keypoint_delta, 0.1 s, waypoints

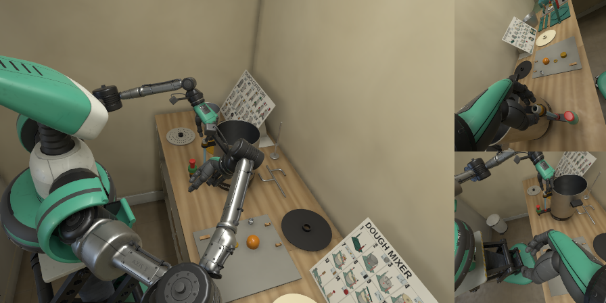R -57 622 597, -67 71 -22, 10 38 92, 29, tips 15 25 124, 24 69 125, 6 69 125, -10 40 66, -21 39 60. L -47 758 1005, 0 100 0, -76 0 65, 23, tips 15 -28 125, 24 -65 126, 6 -67 126, -10 -40 66, -22 -39 59. Base. Camera 1034, 4 64 77, 100 -6 0

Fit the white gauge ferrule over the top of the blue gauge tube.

R500499500500499495500502503t500499500i500500500m500500500r500500500 L500512500518500485482500515t499492500i500509500m500508500r500500500l501500499 B500500500
